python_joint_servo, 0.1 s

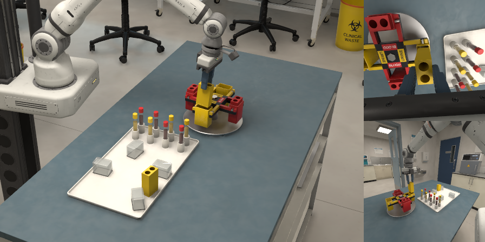R joints 1 36 85 1 63 14, 645 -7 204, -8 2 -100, -27 -96 0, 28. Torso joints 570. Base. Camera 920 -1674 1093, -18 83 -53, 97 23 3
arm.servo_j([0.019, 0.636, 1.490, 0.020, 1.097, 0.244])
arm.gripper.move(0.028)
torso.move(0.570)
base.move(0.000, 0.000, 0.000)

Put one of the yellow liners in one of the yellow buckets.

arm.servo_j([0.016, 0.642, 1.496, 0.020, 1.084, 0.246])
arm.gripper.move(0.000)
